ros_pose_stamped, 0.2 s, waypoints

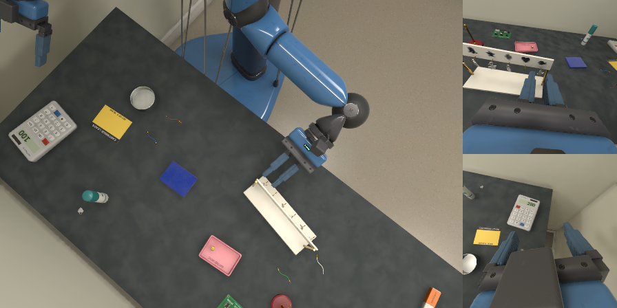R 530 -76 174, 69 21 -69, 48 -85 21, 94. L 258 492 84, 91 2 -42, 2 -100 0, 21. Base. Camera 392 502 832, -12 -15 -98, -78 63 0
right_pose: {position: {x: 0.5303, y: -0.0761, z: 0.1738}, orientation: {x: -0.879, y: -0.273, z: -0.391, w: 0.000}}
right_gripper: {position: 0.0940}
left_pose: {position: {x: 0.2575, y: 0.4917, z: 0.0843}, orientation: {x: -0.843, y: -0.008, z: -0.537, w: 0.006}}
left_gripper: {position: 0.0210}
base: {forward: 0.0000, left: 0.0000, turn_left: 0.000}

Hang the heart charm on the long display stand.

right_pose: {position: {x: 0.5301, y: -0.0762, z: 0.1739}, orientation: {x: -0.879, y: -0.273, z: -0.391, w: 0.000}}
left_pose: {position: {x: 0.2437, y: 0.4904, z: 0.1126}, orientation: {x: -0.851, y: 0.030, z: -0.523, w: 0.028}}
left_gripper: {position: 0.0560}
base: {forward: -0.0001, left: -0.0001, turn_left: 0.000}
